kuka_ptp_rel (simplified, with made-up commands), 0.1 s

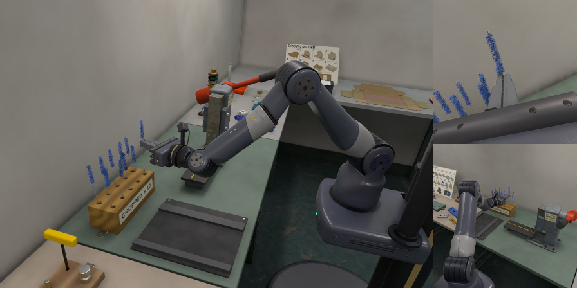R joints -26 56 73 -122 54 139, 747 163 194, 95 -31 -4, -31 -95 0, 1. Torso joints 462. Base. Camera 330 963 660, 20 -87 -46, -96 -26 6

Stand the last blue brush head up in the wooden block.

PTP_REL {A1 0.00, A2 1.48, A3 -0.16, A4 -0.76, A5 0.71, A6 1.34}
GRIP(0.0)
